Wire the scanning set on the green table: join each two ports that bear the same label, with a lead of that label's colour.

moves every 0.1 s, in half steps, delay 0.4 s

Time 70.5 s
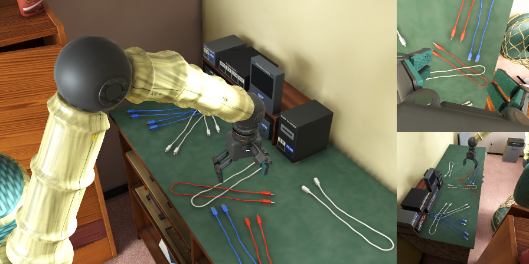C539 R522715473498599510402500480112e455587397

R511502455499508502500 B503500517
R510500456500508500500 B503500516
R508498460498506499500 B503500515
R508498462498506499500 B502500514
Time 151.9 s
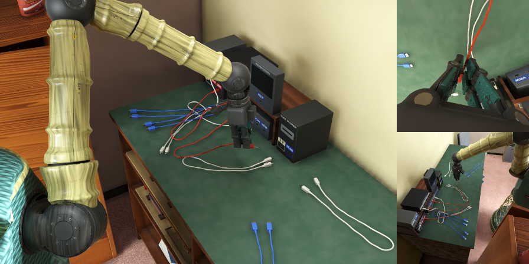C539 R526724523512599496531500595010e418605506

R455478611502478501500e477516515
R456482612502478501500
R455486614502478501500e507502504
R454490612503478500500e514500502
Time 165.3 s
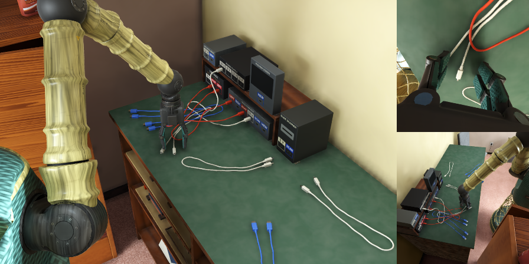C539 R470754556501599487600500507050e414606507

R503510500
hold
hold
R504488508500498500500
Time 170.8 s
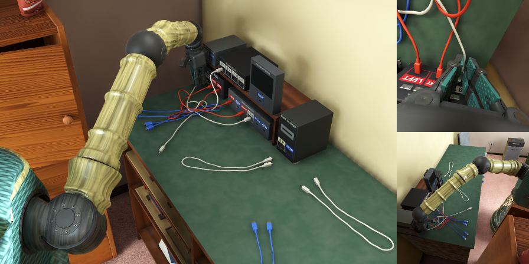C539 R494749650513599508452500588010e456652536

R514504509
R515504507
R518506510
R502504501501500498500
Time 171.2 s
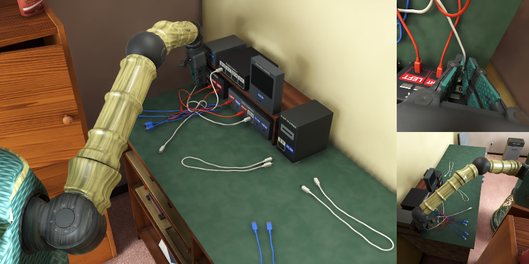C539 R494749650513599507452500588010e457653536

hold
hold
hold
hold
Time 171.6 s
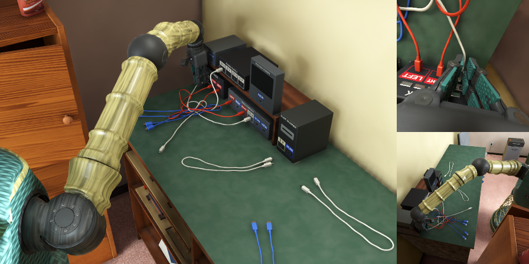C539 R495749651512599506452500588011e457655537

hold
R500500500
hold
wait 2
R500500500500500500512
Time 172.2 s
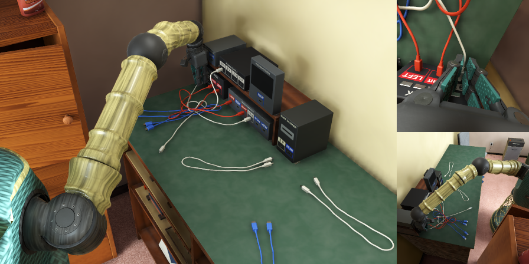C539 R495749651512599506452500588010e457654537

hold
hold
hold
R496496499
R487482494
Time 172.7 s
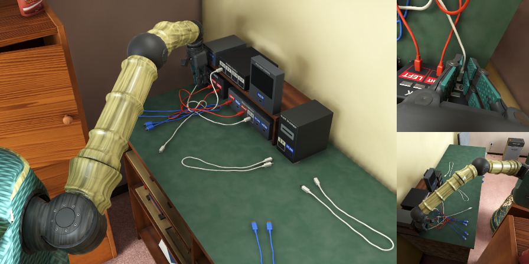C539 R495749651512599506452500588021e457654537

R475464487501502498512
R459444474501514498500
R447432464500530500538
R460416464499544502500
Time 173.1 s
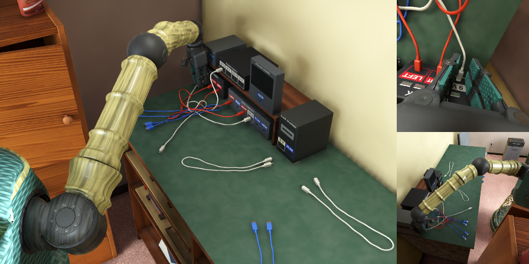C539 R495749651512599506452500588023e457654536

R477406465499552502520
R486410454499556502500
R483422439499558502500
R477446424497560500500
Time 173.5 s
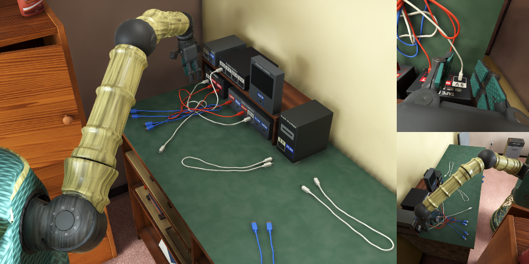C539 R486736645513599505467500594058e451641532

R476468413497562500500
R474486409499564502500e453440453
R476494407499564502500e453448456
R476500407497564500500e448454462
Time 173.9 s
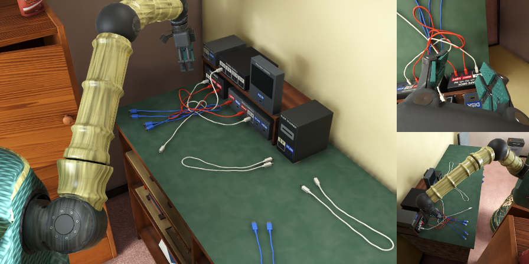C539 R482718633514599500509499600067e441627524

R473502410497564500500e444460464
R473502410499564502500e441464464
R474504409499564502500e443470466
R474514409499564502500
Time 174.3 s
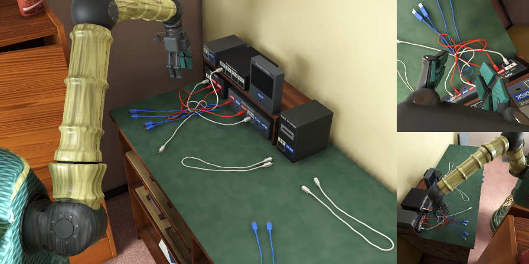C539 R477715613511599494554499584066e430613514

R475528411499562502500
R477546421497562500500
R479564431497560500500
R483578439499558502500
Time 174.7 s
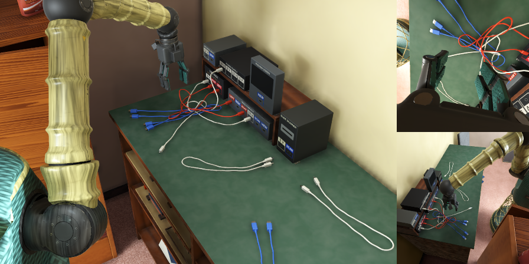C539 R471716593506599490588499548066e418604506

R483584442499554502500
R483576439500548500500
R481562435500540500500e486504504
R483540442500526500500e493498496
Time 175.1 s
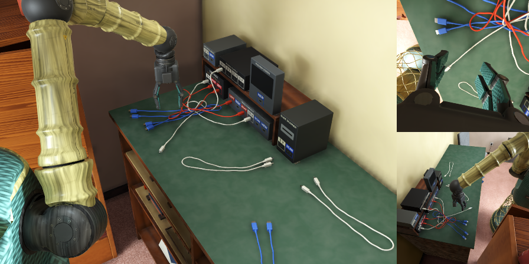C539 R466728577501599488600500503066e406603503

R487524456500514500500e492496494
R492510478e495498496
R497502495e498500499
Re500502500
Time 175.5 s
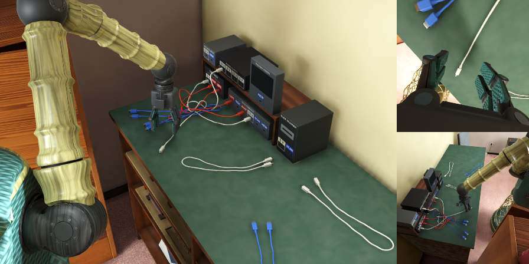C539 R463743563496599489595500469067e402606505

hold
hold
hold
R500518497501506498460
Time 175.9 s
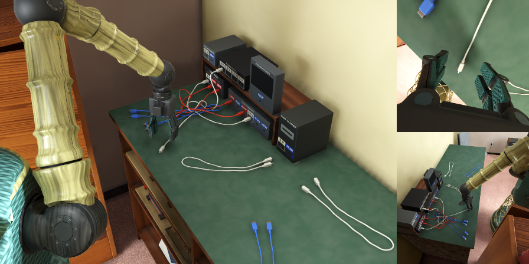C539 R461745559496599489594500466066e401605504

R500538497505510497460
R500544497505508497460
R500536497504506498500
R498526499
R500518500
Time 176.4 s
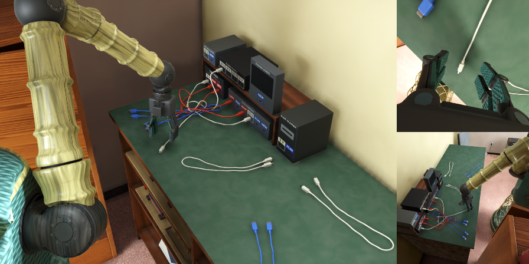C539 R461747558496599490593500464061e401606505

hold
hold
hold
R498504499500500500490
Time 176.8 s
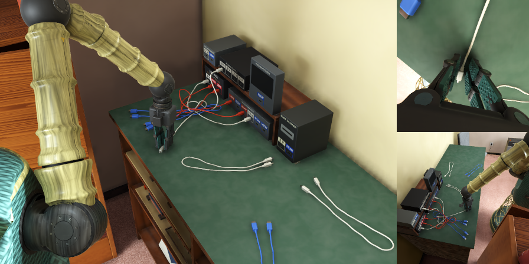C539 R461756558497600493591500460021e403608509

R498504499500500500490
R499504502500500500482
R499502502
hold
hold
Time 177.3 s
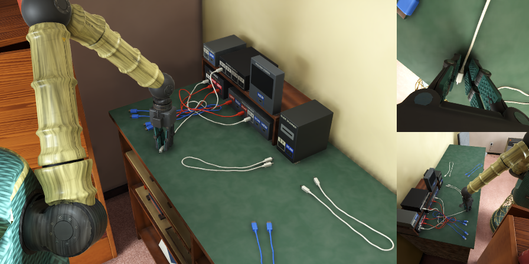C539 R462756558498600493591500460018e403608509

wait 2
R503480505500494500500
R507454511500486500500
R513430519500470500500
R518422525500452500500e523466462
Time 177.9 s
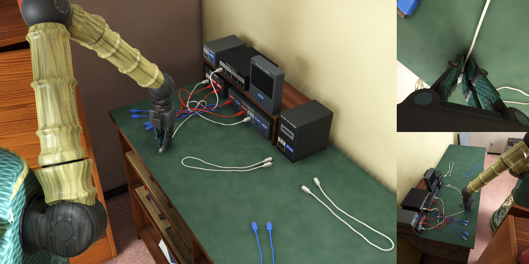C539 R461756558498600493591499460010e403608509

R527426536499440502500e541468466
R534438544499436502500
R536452551500434500500
R537462552503434500500
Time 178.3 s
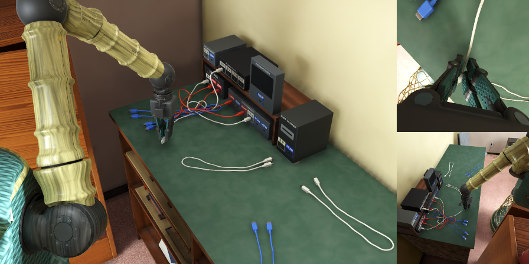C539 R463745561499600493597499476010e402605505

R537466552502434501500
R537468552502432501500
R536470551501432498500
R534470549501432498500e570500493
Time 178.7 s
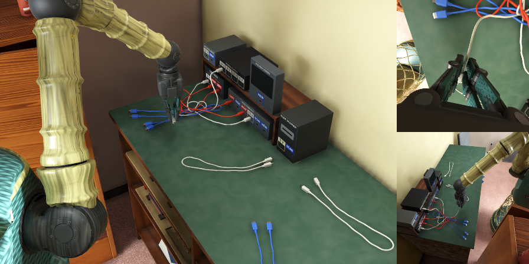C539 R471732571502600492597500526010e412600499

R536470551500432500500
R539470550502432501500
R537472552502432501500
R537470552503434500500
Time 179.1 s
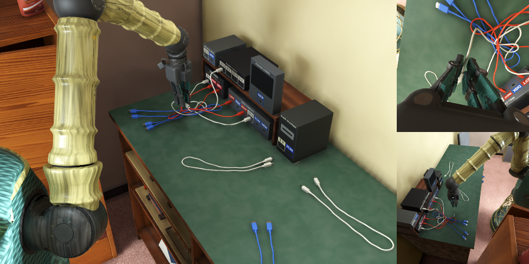C539 R480724584506600495566500575010e431599498

R539472556501434498500
R541476557500434500500
R546494557502438501500e579540511
R553512552503442500500e580548517
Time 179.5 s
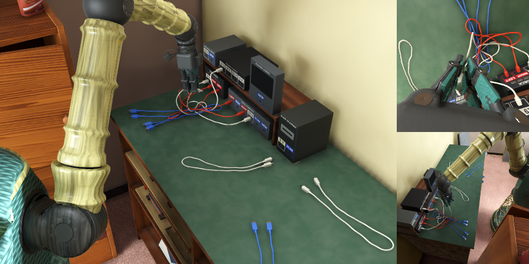C539 R488719594506600497526501597010e443601498

R559524544503448500500
R557530537501456498500
R547524528501474498500
R532514518
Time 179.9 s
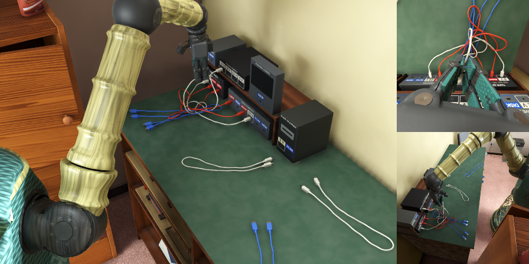C539 R498716606507600501477501597010e459608500

R515504507
R502500501500500500500
hold
hold
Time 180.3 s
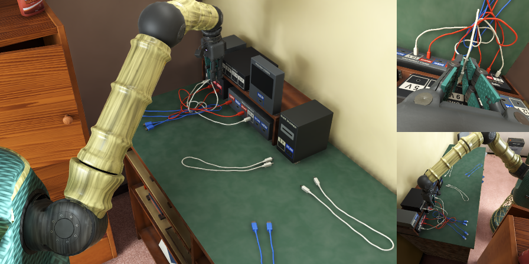C539 R510721614506600503452501588010e472619504

R500498500
R502498504
R505498507
R506498505
R507498504
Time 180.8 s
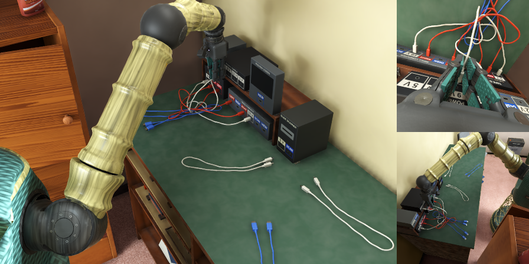C539 R511722614506600503452501588010e473621505

R507500504
R506500505
R509500505
R511500506
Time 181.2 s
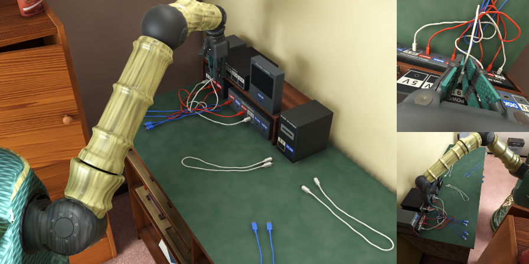C539 R512721616506600503452501588010e473622506

R514500509
R514500509
R499502502500500500500
R494500498501500498500
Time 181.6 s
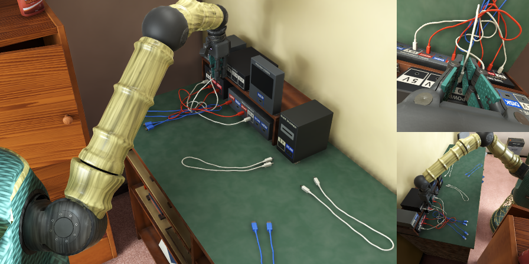C539 R513721616506600502452501588010e474623507

hold
hold
hold
hold
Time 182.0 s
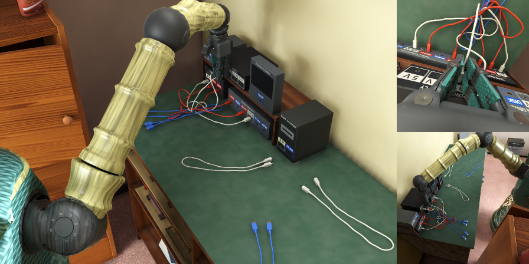C539 R515721617506600502452501588010e474624508

R498498499500500500500
hold
hold
hold
R497498500500500500512
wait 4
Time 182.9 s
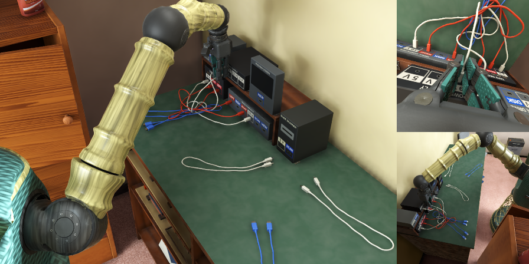C539 R515721617507600503452501588010e474623507

R489488494
R475470487500498500505
R451462475500484500500
R427468460501466498526
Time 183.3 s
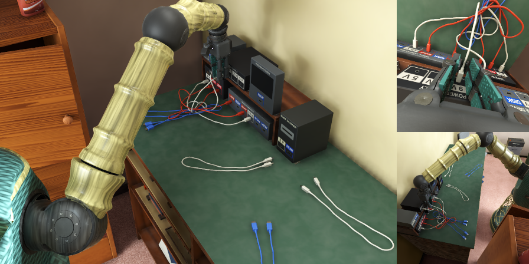C539 R514721617506600503452501588023e474623507

R416482457501450498500
R416494464500438500526
R423508477500432500500e526486462
R432520488502430501506e535502474
